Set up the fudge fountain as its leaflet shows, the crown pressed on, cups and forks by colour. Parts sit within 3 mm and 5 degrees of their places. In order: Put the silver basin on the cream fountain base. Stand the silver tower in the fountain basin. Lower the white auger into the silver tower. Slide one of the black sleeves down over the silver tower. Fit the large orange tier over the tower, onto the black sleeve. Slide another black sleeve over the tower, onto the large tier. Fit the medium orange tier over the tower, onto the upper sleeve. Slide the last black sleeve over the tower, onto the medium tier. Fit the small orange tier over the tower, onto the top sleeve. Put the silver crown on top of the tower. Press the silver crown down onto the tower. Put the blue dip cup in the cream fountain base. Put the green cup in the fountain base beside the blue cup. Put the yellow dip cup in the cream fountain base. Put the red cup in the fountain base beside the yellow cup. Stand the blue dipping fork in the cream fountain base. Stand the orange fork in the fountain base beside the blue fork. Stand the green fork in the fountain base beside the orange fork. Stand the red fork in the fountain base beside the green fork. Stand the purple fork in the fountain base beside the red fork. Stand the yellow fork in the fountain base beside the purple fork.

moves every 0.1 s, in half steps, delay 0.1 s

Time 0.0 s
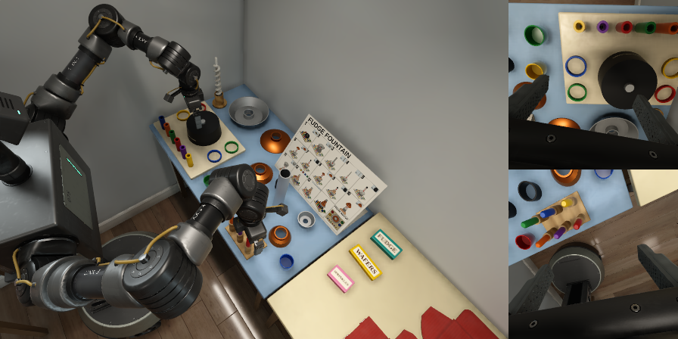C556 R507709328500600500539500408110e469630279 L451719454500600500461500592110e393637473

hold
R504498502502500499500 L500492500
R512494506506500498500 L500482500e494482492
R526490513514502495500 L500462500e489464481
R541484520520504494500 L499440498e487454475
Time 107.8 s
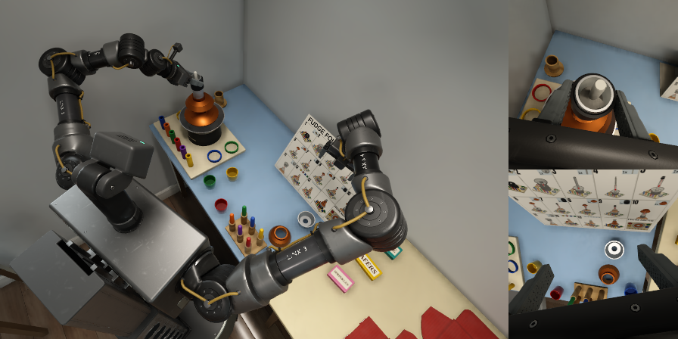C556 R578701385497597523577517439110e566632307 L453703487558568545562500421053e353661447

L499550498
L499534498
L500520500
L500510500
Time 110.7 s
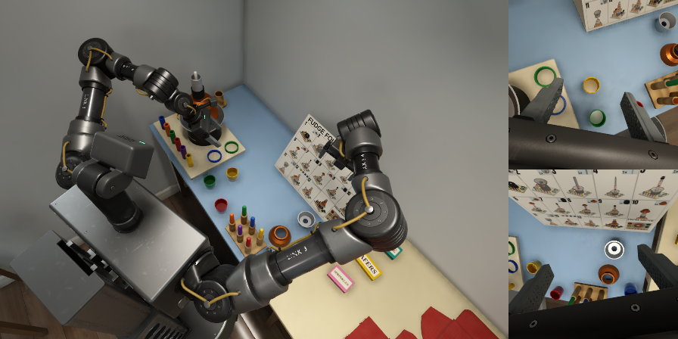C556 R578701385497597523577517439110e567632307 L481719423555583501499501400076e392655452

L572548414494534499500e595538497
L572548414494534499500e593544494
L572550414493532497500e590546489
L572552414494534495500
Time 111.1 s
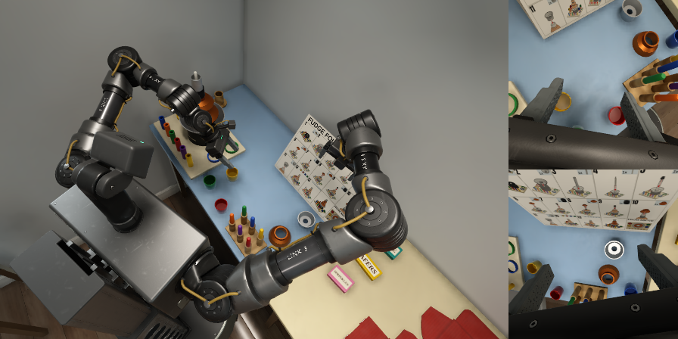C556 R578701385497597523577517439110e567632307 L496729405553583485476498403076e412663451

L571552417495532493500
L572552418494532492500
L572552418494532492500
L571554419493532490500
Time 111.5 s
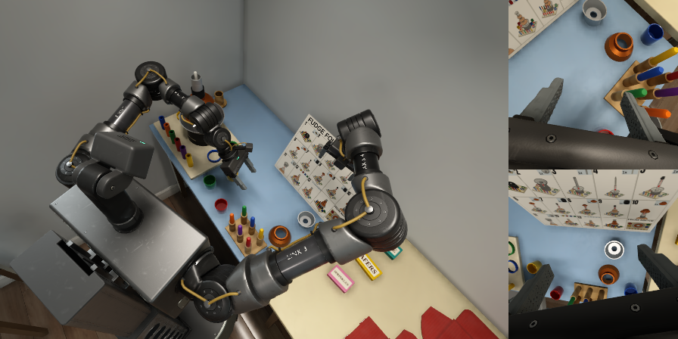C556 R578701385497597523577517439110e567632307 L511740388552580469454495411076e429675446

L572556418492532488500
L572558421494530487500e571562455
L571556424494530487500
L570556425494528485500
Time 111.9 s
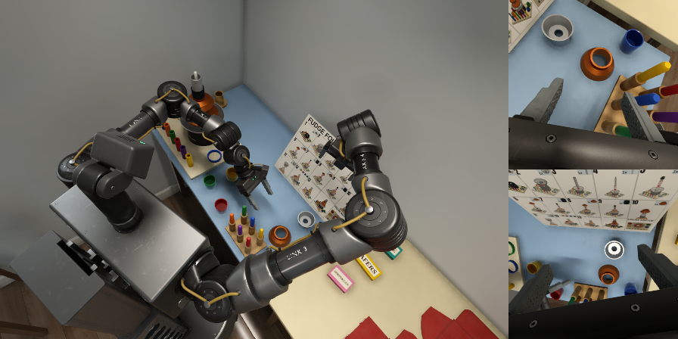C556 R578701385497597523577517439110e566632307 L525751372549575455435496424076e444688437

L559554435493524486500
L547548448494520487500
L532536468496514491500
L519524482498508494500
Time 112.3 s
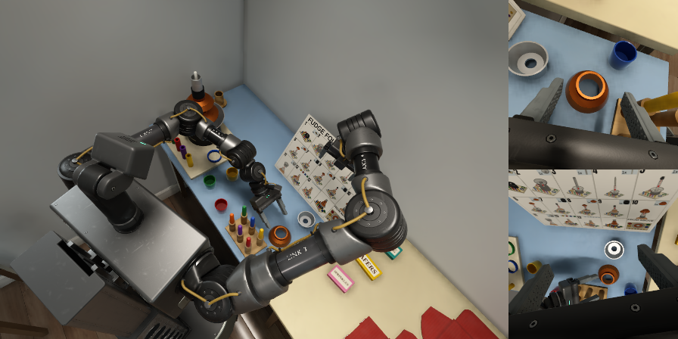C556 R578701385497597523577517438110e566632307 L537761359546568443423499436076e452698428

L507512493
hold
hold
hold
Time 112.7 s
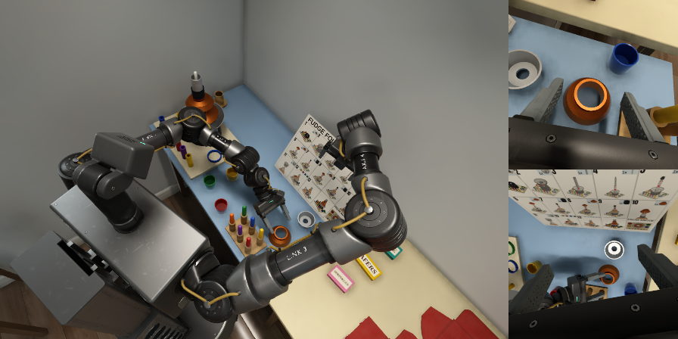C556 R578701385497597523577517439110e566632307 L538764357546567442422500438076e453699427

hold
L502512496
L506528491
L509544484500502500500
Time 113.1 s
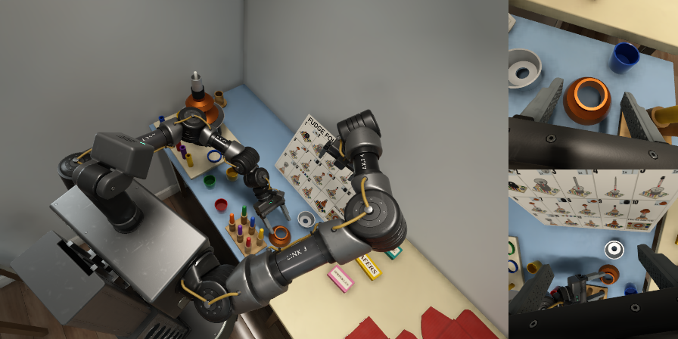C556 R578701385497597523577517439110e566632307 L539766357546567442422500438076e454701425

L512550482
L510542483
L506530491
hold
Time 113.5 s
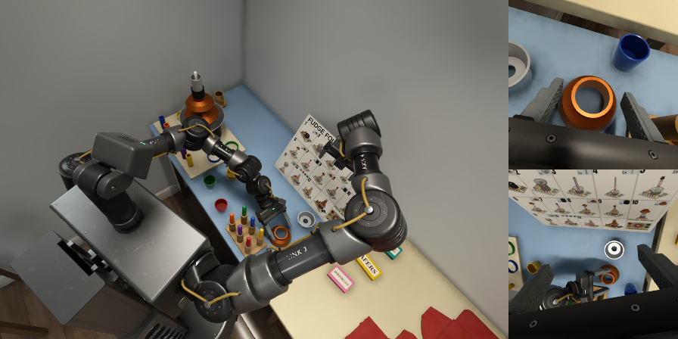C556 R578701385497597523577517439110e566632307 L541775354546567441421500438076e456707421

L500504500
L500500500
L500500500500500500468
hold
hold
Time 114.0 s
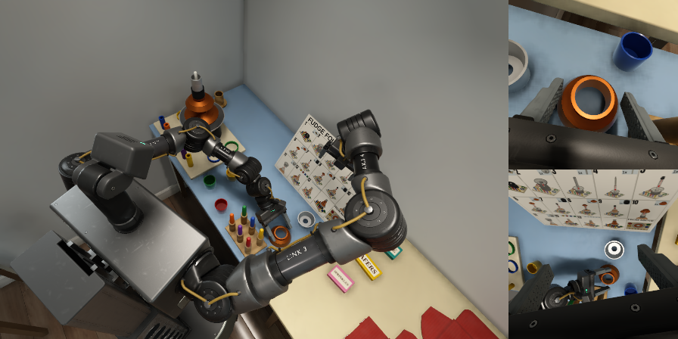C556 R578701385497597523577517439110e566632307 L541775354546567441421500438073e456707421

hold
hold
hold
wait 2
L500486500
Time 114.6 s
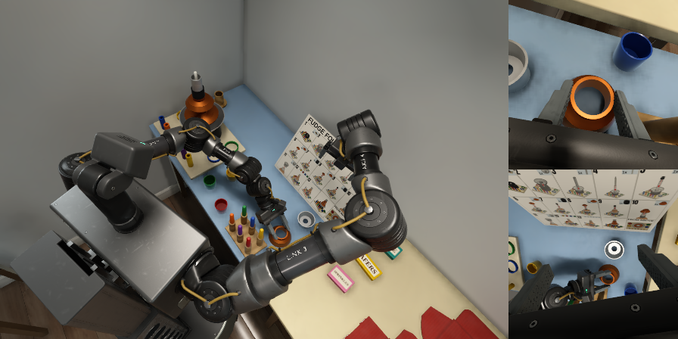C556 R578701385497597523577517439110e566632307 L541775354546567441421500438052e456707421

L496468505500496500500
L486446522500490500500
L472428541500482500500
L461420559500476500500
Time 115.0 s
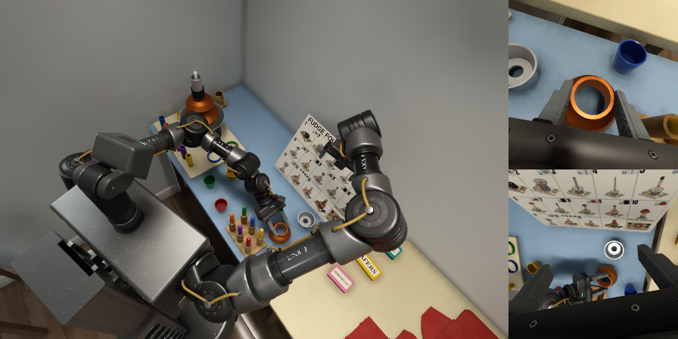C556 R578701384497597523577517439110e566632307 L538766358549567445426500433052e452702427

L454418571499474498500
L452422575499474498500
L450422576500472500500
L449424577501472502500e430440551
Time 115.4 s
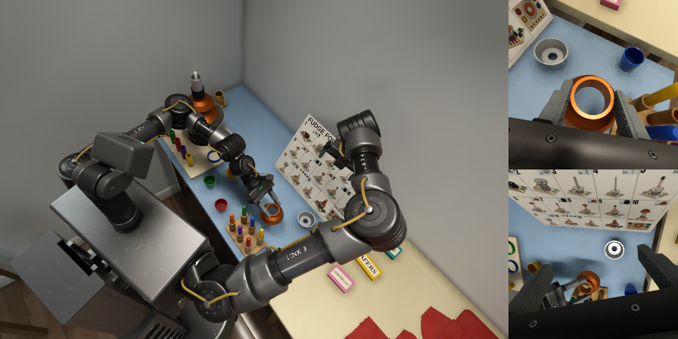C556 R578701385497597523577517439110e566632307 L529750373560567456440500420052e438692440

L449426577500472500500e429438545
L450426579500472500500
L448426580500474500500
L448426582500474500500
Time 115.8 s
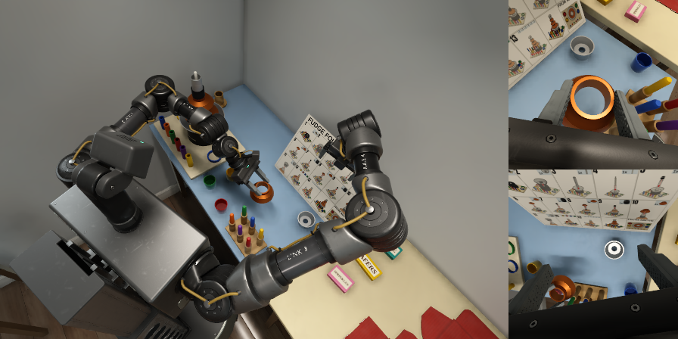C556 R578701385497597523577517439110e567632307 L518734388567567468457500410052e423680449

L446430581500472500500
L448430582500472500500
L446430584500472500500
L446430584500472500500e420442507
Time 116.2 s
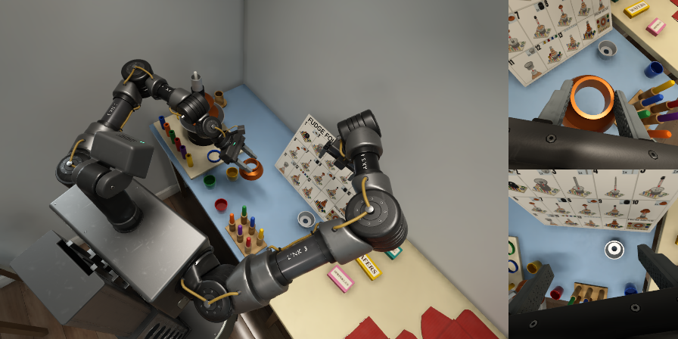C556 R578701385497597523577517439110e567632307 L507720405572566482475500403052e406669453

L446432584501472502500e419440503
L444430585501472502500
L444430585500472500500
L443432586500472500500
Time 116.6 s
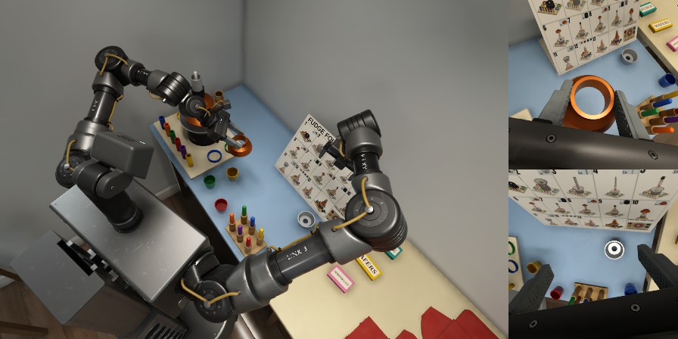C556 R578701385497597523577517439110e567632307 L496706422574567496495500400052e389659453

L443436586500472500500
L444436588500470500500
L444436588500470500500e435466484
L444438588500472500500e443468481
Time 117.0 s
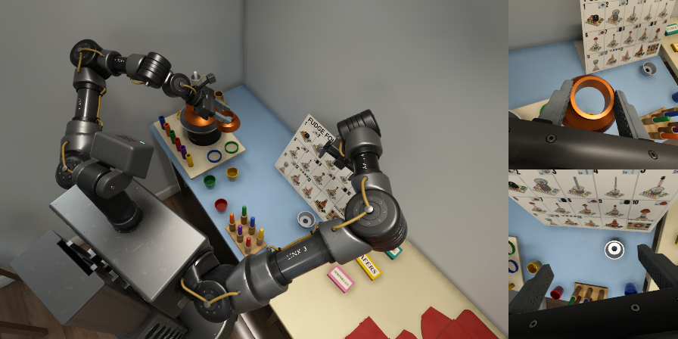C556 R578701385497597523577517439110e567632307 L485693440574567511515500401052e375653451

L441438587500472500500
L441440590500472500500
L441442590500472500500
L440446593501470502500
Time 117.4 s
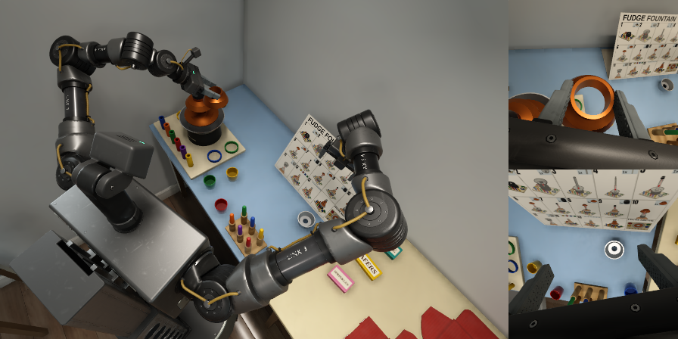C556 R578701385497597523577517439110e567632307 L472681458570567525533500406052e365649447

L438448594501470502500
L437454595500472500500e473484485
L436464593500472500500
L443484583501474502500
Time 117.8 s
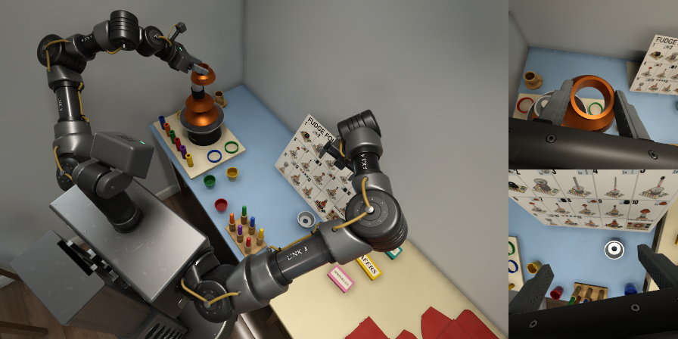C556 R578701385497597523577517439110e567632307 L460672477564567538551499414052e359646445

L455506568503478501500
L472538544502484499500
L486560522500490500500
L495564506
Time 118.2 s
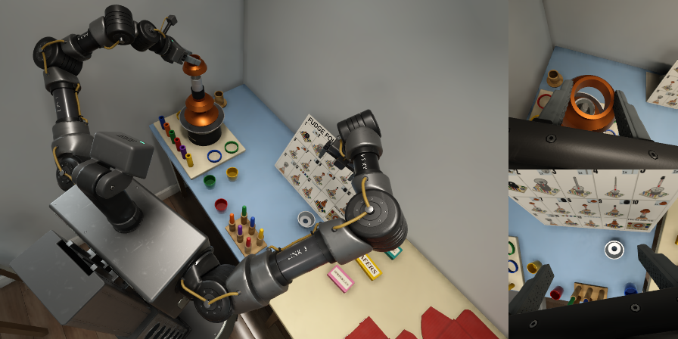C556 R578701385497597523577517439110e567632307 L453678487559567546561500421052e356650445

L500552500
L501536497
L502522499
L499512498
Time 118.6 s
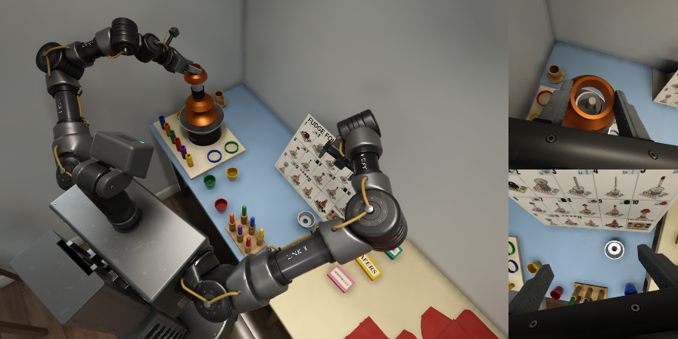C556 R578701385497597523577517439110e567632307 L453686487558567546562500421052e355655446

hold
hold
L500498500
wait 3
L502498499
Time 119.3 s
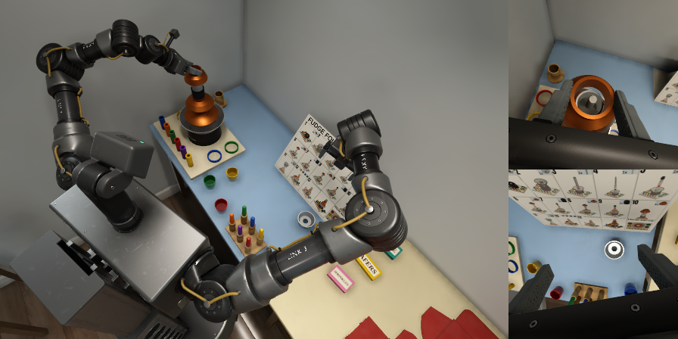C556 R578701385497597523577517439110e567632307 L453687487558567546562500421052e354655446

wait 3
L499504496
L499510496
L498518497
L499526498
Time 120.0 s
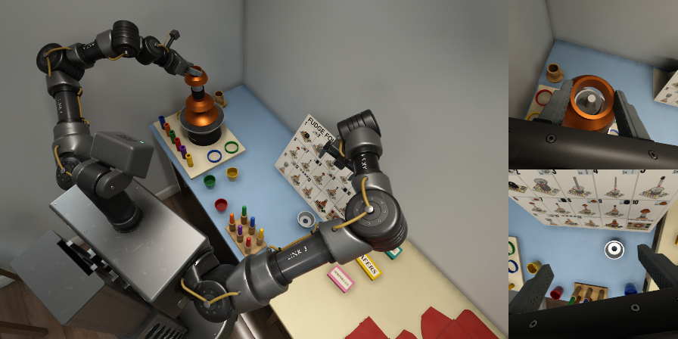C556 R578701385497597523577517439110e567632307 L453688487558567546562500421052e354656447

L499538498
L500548500e491518501
L498548501
L500542500
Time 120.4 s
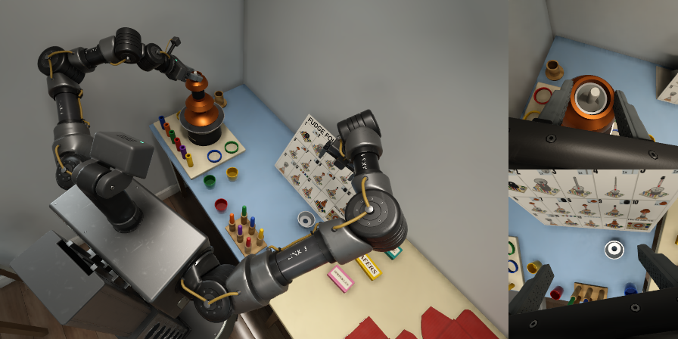C556 R578701385497597523577517439110e567632307 L453696487558567546562500421052e353660447

L500528500
L499520498
hold
hold
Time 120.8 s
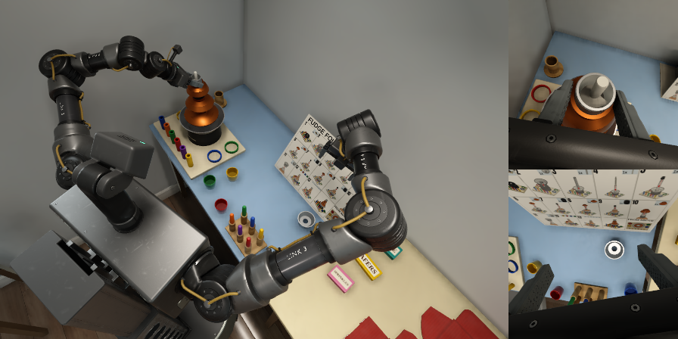C556 R578701385497597523577517439110e566632307 L453702487558567546562500421052e352662447

hold
L500500500500500500516
hold
hold
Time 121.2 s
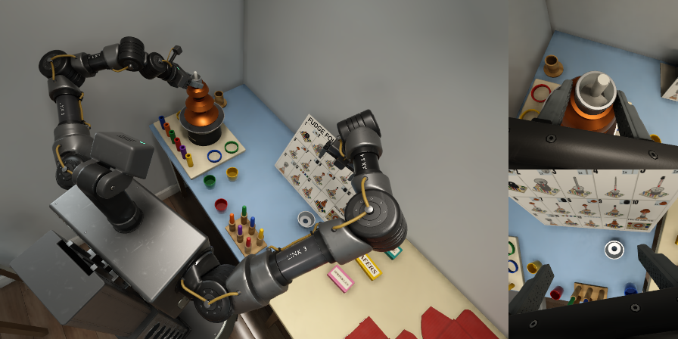C556 R578701385497597523577517439110e566632307 L453702487558567546562500421068e352662447

hold
L495494496
L489484491
L479466480500500500524
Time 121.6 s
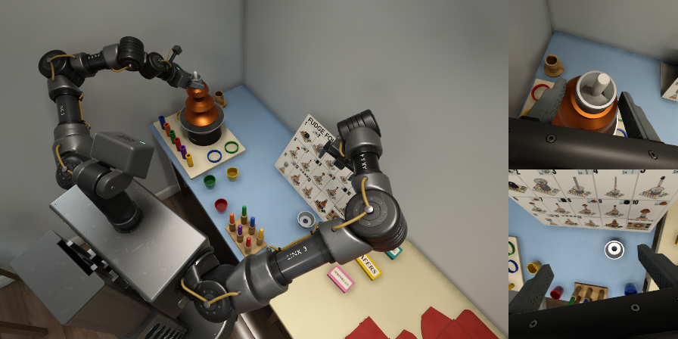C556 R578701385497597523577517439110e567632307 L452701486558567546562500421068e351662447

L467450470500502500500
L473450453499506503500
L493462437499510506500
L526486421499514506500
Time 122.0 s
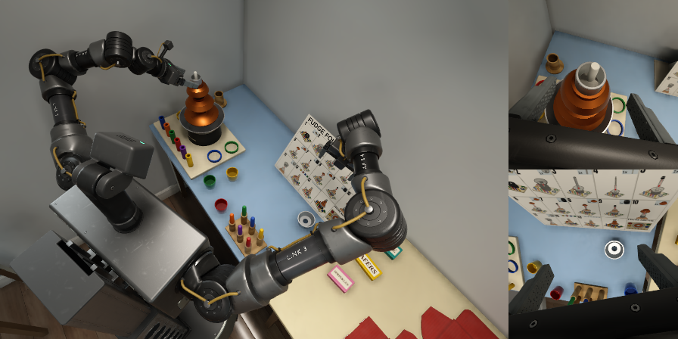C556 R578701385497597523577517439110e566632307 L447692477559568544559501419092e348658444

L553508412497516507500e543468509
L570526408497518507500e563468514
L580534408497520507500e580472517
L579540414497520507500e586482518
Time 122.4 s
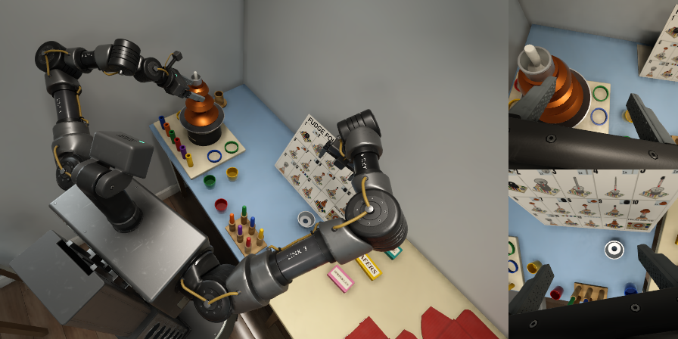C556 R578701385497597523577517439110e567632307 L460695459561571536549502413092e359652447

L581542417497520507500e593486518
L582544419497520507500e599492517
L584548420496522505500e598498512
L583546423498522504500
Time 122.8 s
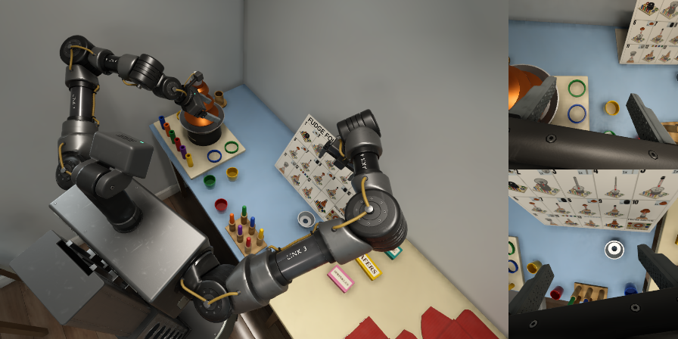C556 R578701385497597523577517439110e567632307 L477705443562574526536502407092e379650450

L584548425499520503500
L584550425498520501500
L584550428498520501500
L584550428498520501500
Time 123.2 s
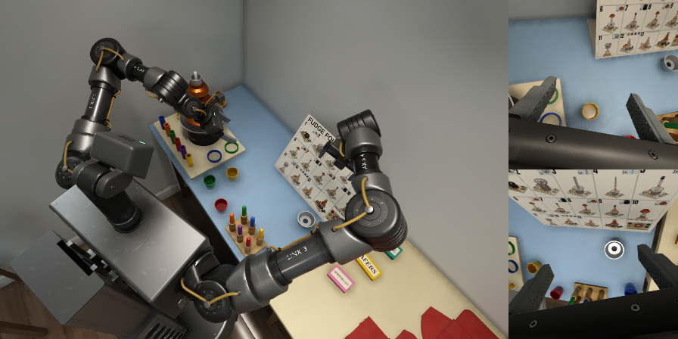C556 R578701385497597523577517438110e567632307 L494715428563576516522502402092e400654451

L584550428498520501500e597532489
L584552428497522499500e595538483
L583552430497522499500e588540480
L584554432499520498500
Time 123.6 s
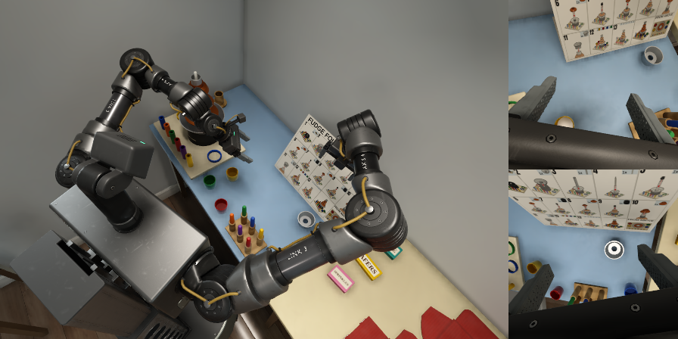C556 R578701385497597523577517438110e567632307 L511725413564577505507501400092e420661447

L584554432499520498500
L584556432499520498500
L584554435498520497500
L584556435499520496500
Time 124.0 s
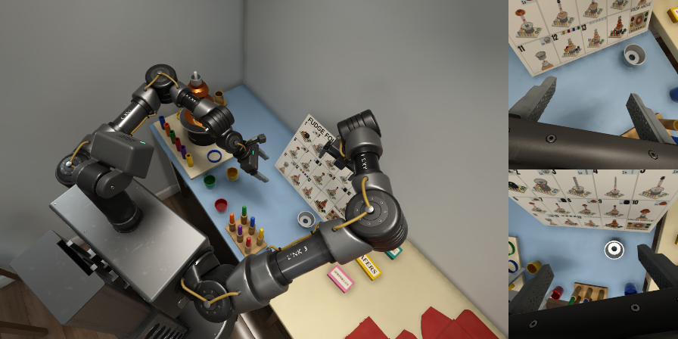C556 R578701385497597523577517439110e567631307 L528737399565576496493500400092e436672441

L584556435499520496500
L584558435499522496500e568548451
L584560435499520496500
L583560438498520494500
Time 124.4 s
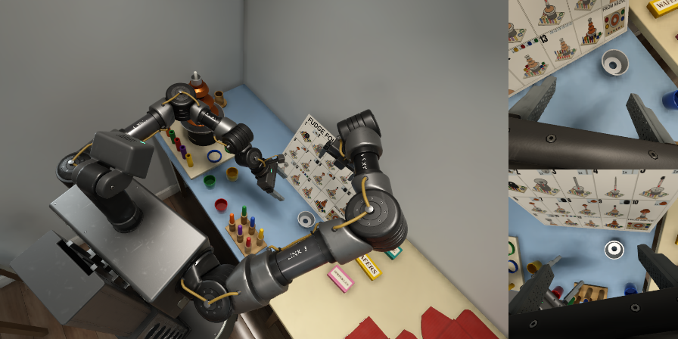C556 R578701385497597523577517439110e567632307 L545749386565575486479500402092e451682431

L582560439498520494500
L576558448500518493500
L566552454500516493500
L549544469499512496500
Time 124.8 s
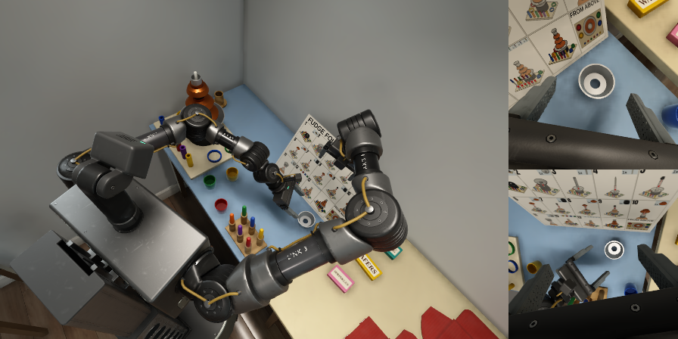C556 R578701385497597523577517439110e567632307 L561760374566572477466500406092e462693418

L529530482501508497500
L514518493501504497500
hold
L501500502
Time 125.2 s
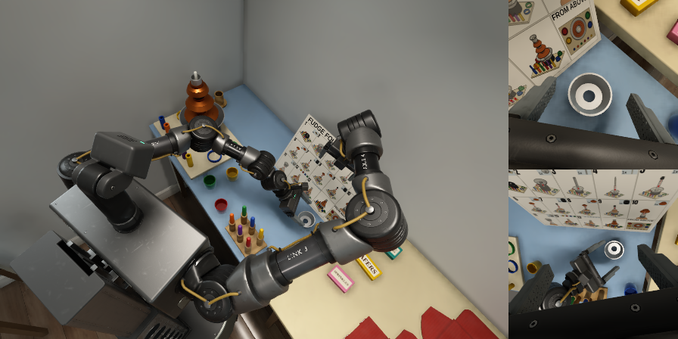C556 R578701385497597523577517439110e567632307 L565765371566571474463500407092e464697413

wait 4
L498500501
hold
hold
hold
L503512498
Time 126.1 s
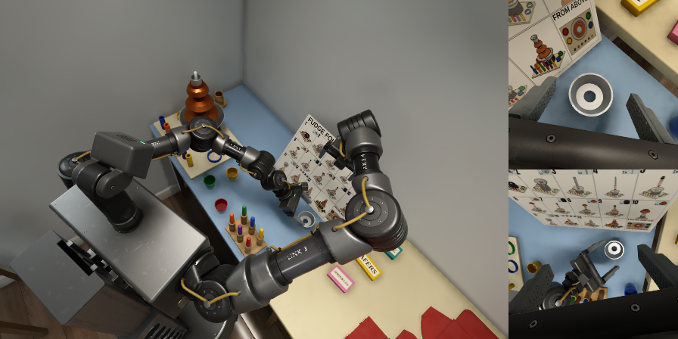C556 R578701385497597523577517439110e567632307 L565765371566571474463500407092e464697413

L508528494
L513544491
L518552490
L516542491
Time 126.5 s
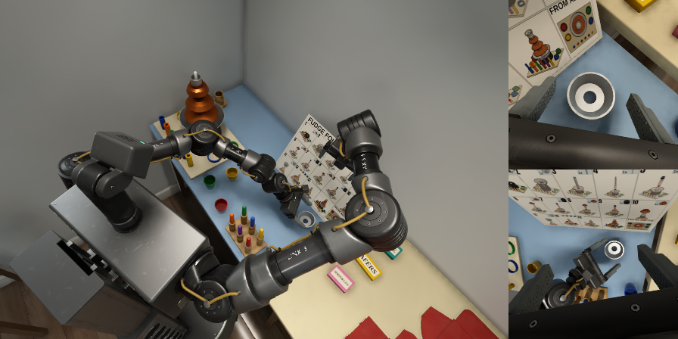C556 R578701385497597523577517439110e567632307 L567771370566571474463500407092e466702408

L509528496
L503512498
L500504500
hold
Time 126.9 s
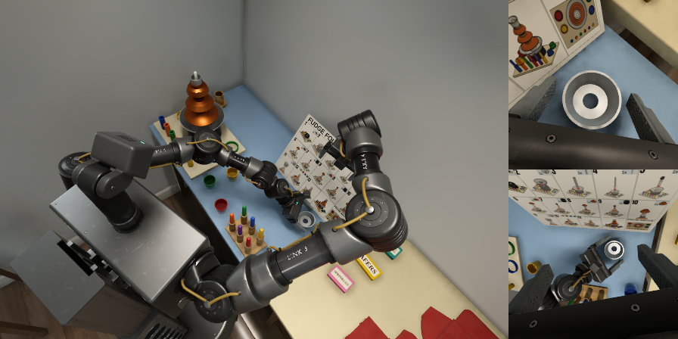C556 R578701385497597523577517439110e567632307 L569776369566571474463500407092e467705405

L500500500500500500460
L500500500500500500460
L500500500500500500460
L498498501500500500460
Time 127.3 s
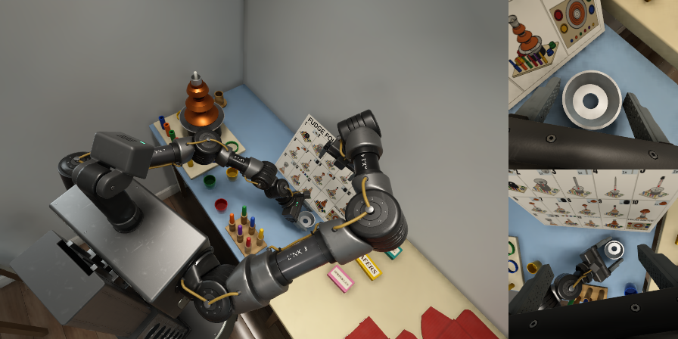C556 R578701385497597523577517439110e567632307 L569776369566571474463500407071e467705405

hold
hold
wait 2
L500486500
L497470502500498500500
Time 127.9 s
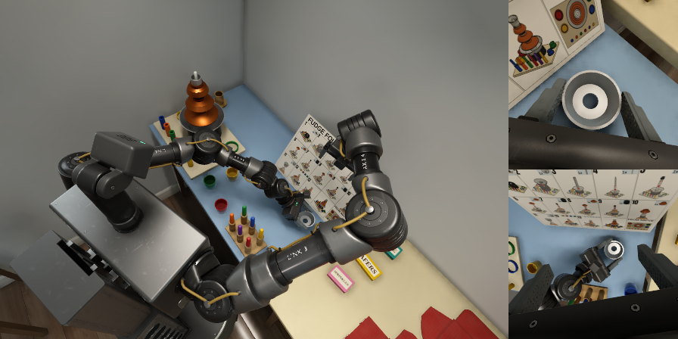C556 R578701385497597523577517439110e567632307 L569776369566571474463500407070e467704406

L481446518500492500500
L463430538500488500500
L447420554500486500500
L440420561500484500500
